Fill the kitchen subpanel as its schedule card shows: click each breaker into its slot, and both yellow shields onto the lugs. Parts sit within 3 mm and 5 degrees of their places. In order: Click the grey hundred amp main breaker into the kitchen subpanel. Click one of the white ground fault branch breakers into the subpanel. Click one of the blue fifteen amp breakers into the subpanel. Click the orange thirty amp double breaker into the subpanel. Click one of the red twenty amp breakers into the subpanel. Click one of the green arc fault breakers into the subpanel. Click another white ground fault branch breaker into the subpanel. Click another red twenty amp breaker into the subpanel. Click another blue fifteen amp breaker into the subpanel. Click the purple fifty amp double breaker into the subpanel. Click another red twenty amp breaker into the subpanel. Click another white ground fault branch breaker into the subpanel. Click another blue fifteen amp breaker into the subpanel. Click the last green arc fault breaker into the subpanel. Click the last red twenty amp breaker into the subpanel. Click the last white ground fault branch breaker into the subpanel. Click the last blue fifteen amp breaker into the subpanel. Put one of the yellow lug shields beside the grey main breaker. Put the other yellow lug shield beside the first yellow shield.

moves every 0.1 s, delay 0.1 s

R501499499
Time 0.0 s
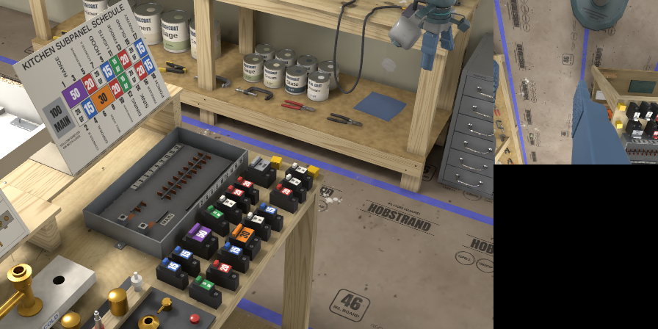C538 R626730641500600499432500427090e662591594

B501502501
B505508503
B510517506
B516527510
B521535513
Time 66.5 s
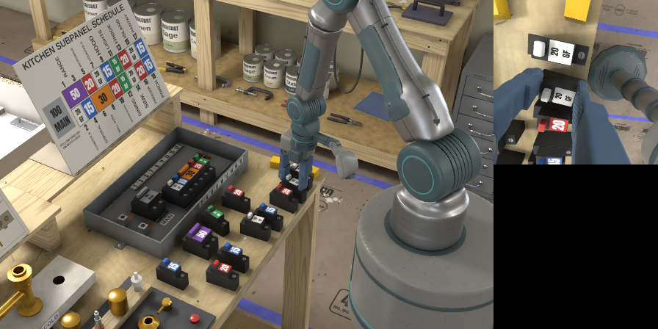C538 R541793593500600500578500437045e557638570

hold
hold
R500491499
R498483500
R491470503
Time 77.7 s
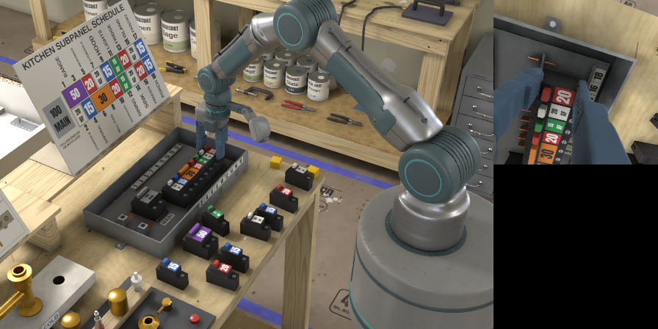C538 R484789622499600500587501450045e535661573

R501511498
R501504498
R501497498
R501495498
hold
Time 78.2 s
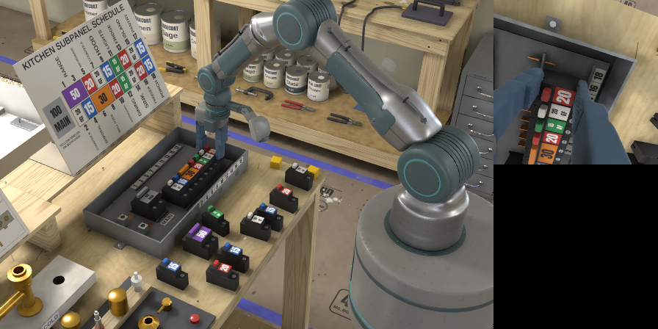C538 R484789622499600500587501450045e535661573

hold
R502497498500500500500
hold
hold
hold
R501497498500500500512
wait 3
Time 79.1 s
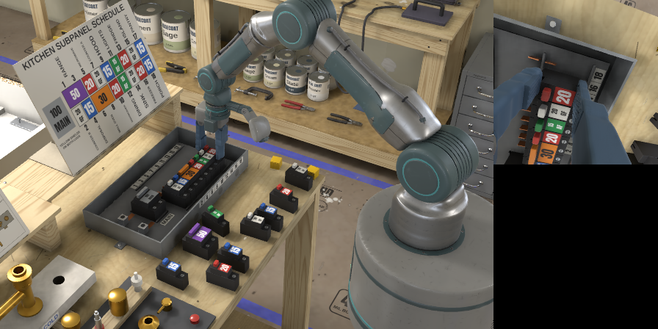C538 R484789622499600500587501450055e536660572

hold
R501497499
R502492498500500499500
R502486498
R503481495
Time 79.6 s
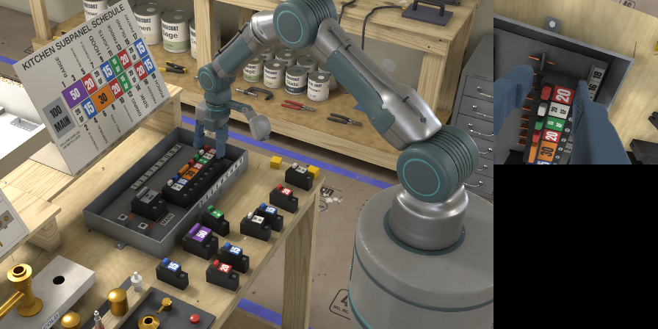C538 R485788622500600500587500450057e536659572

R508476488
R516477476
R526485461500499500500
R534494450
R538498445499499500500
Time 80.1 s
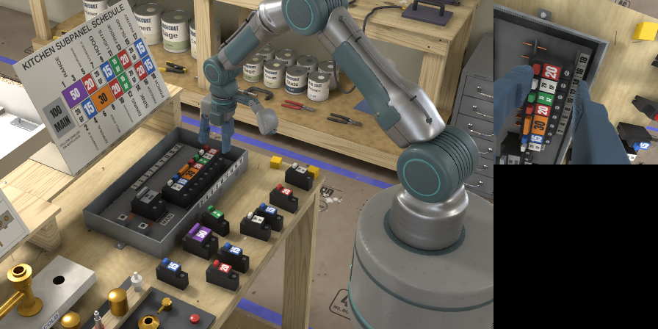C538 R491779613500600500587500450057e541647566

R539499444499498500500
R539500443
R539501443500498499500
R538502445
R535503449499499499500
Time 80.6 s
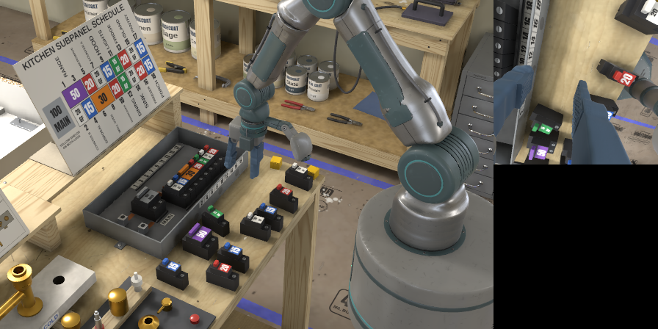C538 R510779585499600501588501453057e548632553

R530505457
R523507468
R514508480
R508507489
R504504495
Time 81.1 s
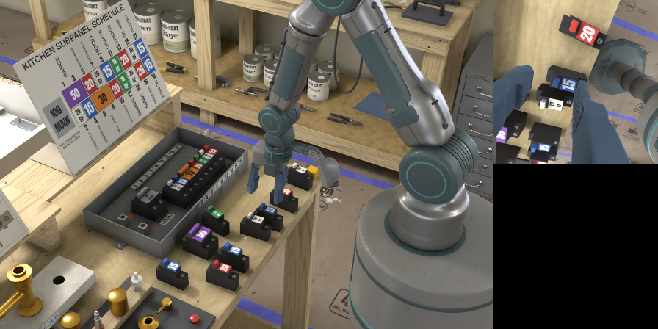C538 R523782566500600500589500454057e549628547

hold
R500499499500499500500
hold
hold
R501499500
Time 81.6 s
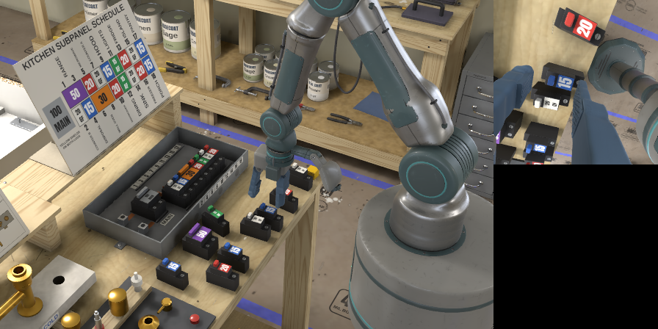C538 R524783564500600500589500454057e548628547

hold
hold
R501500500
hold
R501499500
hold
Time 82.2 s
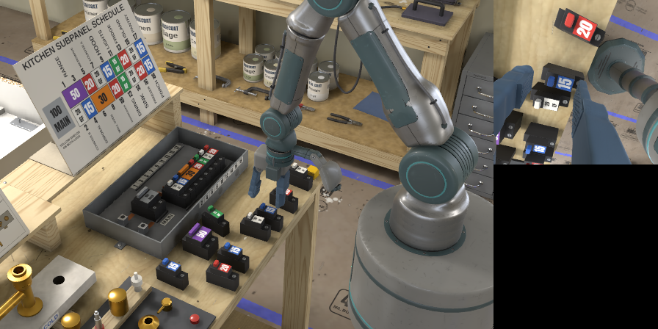C538 R524783565500600500589500454057e548629547

hold
R501504500
R501511500
R501517500
R500519500
R500517500
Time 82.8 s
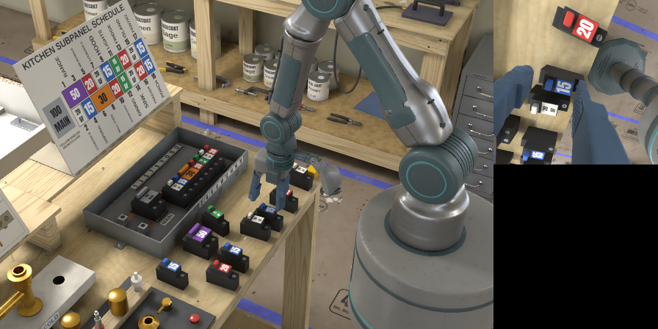C538 R524787565500600500589500454057e546632549

R499512500
R499505500
hold
hold
R501499500500500500485
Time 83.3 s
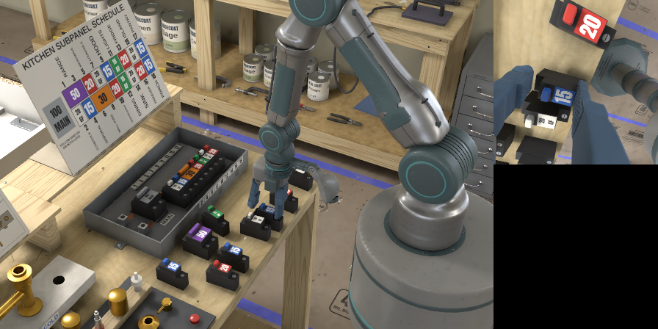C538 R523793565500600500589500454057e542636552

hold
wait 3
R500499499500500500496
hold
hold
R501499499
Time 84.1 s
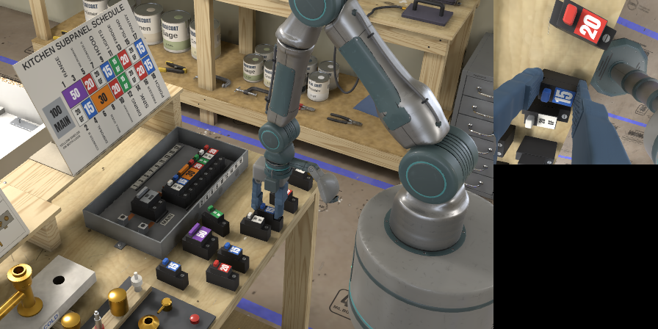C538 R523793565500600500589500454045e542636552

hold
hold
R501498499
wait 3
R500492499
R500483500
R498470505
R495460511
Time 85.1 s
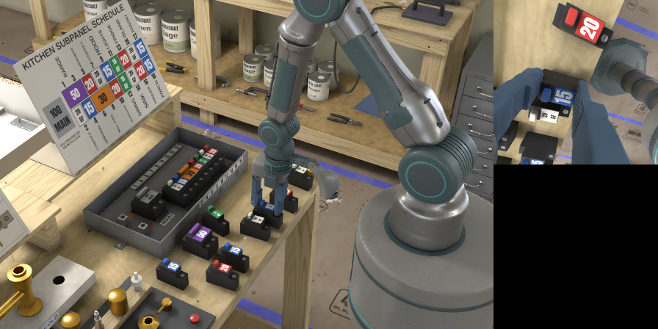C538 R523789565500600500589500454045e544634551

R487454525500501500500
R480456537
R474467548500501500500
R471478554501502500500
R470488557
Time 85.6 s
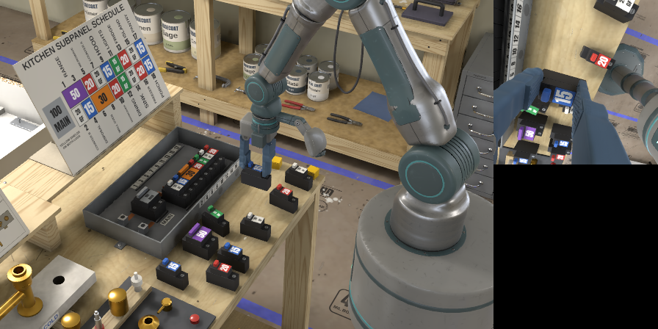C538 R513769585501600499588499453045e554627550

R470493558501502501500
R470497558
R469498557501501501500
R469499556501501501500
R471502553
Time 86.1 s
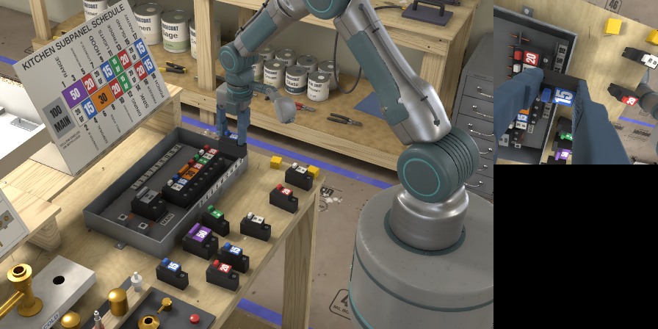C538 R498767612501600499587499451045e548637562

R477511543502501501500
R483521530502501501490
R490530514
R495533502
R498528495
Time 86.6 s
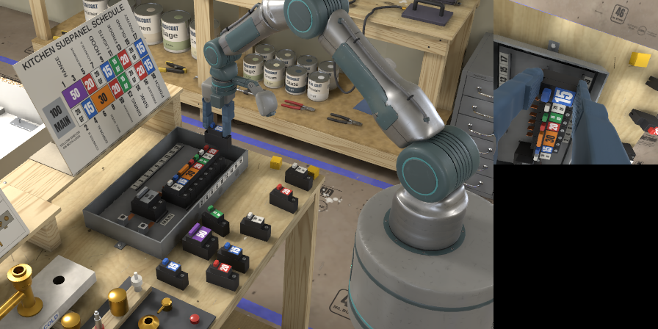C538 R489777630500600499586499450045e541654573

R499518494
R500508496
hold
hold
hold
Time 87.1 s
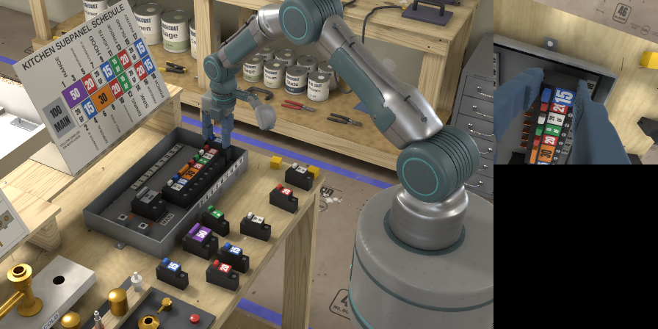C538 R488784628500600500586500450045e539659575

hold
hold
R500497499
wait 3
R499501497
R497503495
R498506496
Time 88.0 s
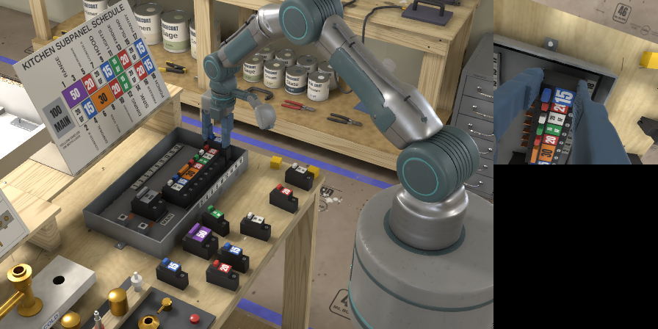C538 R488784628500600500586500450045e539659575

R499506498
R500508499
R500510498
R501511498
R501510498
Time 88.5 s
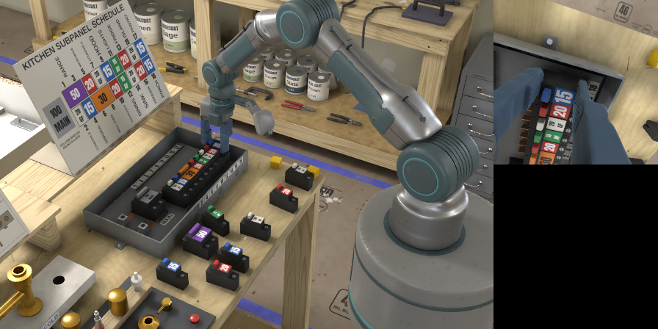C538 R487789628500600500586500450045e537662575

R500512499
R500514498
R500513498
R501511498
R501504498
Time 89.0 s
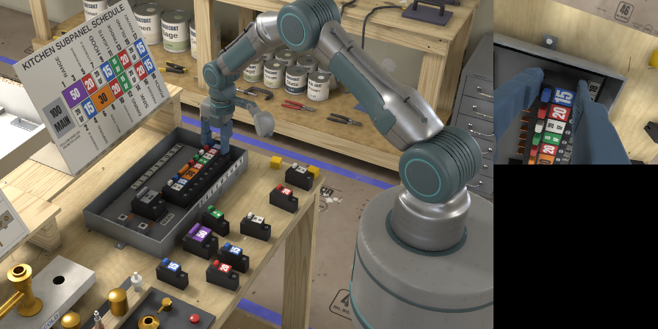C538 R487789628499600500586501450045e537663576

R501497498
R501495498
hold
hold
R501497498
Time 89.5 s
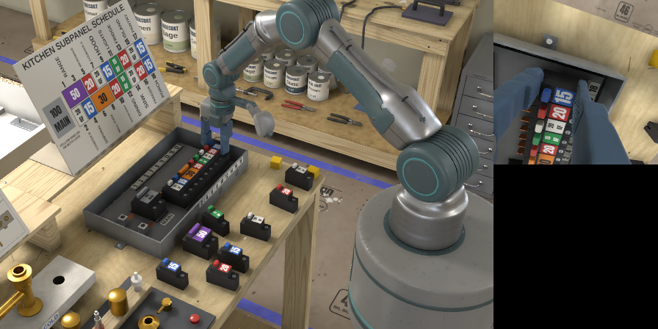C538 R487789628500600500586500450045e537662575

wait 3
R501497498500500500512
hold
hold
R501498498
R501499499
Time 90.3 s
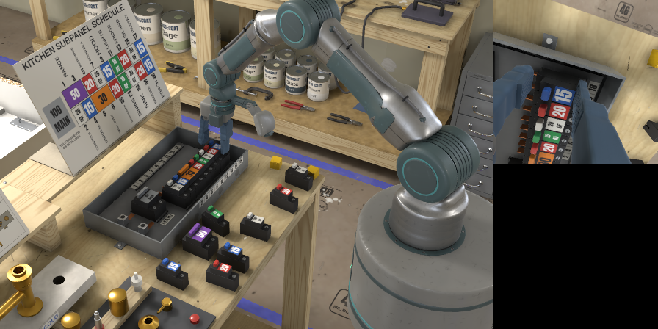C538 R488789627499600500586501450057e538661575

R501497499
R501492499
R501487498
R500482496500502499500
R498480489500506499500
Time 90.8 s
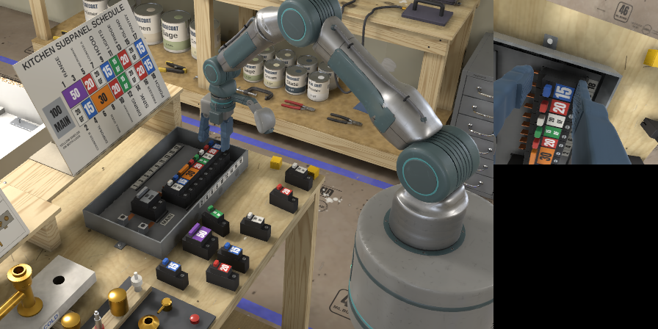C538 R488786627500600500586500450057e538660575

R496481481500514500500
R495488472500527500500
R493494466500539500500
R491498461500547500500
R491499458500552501500
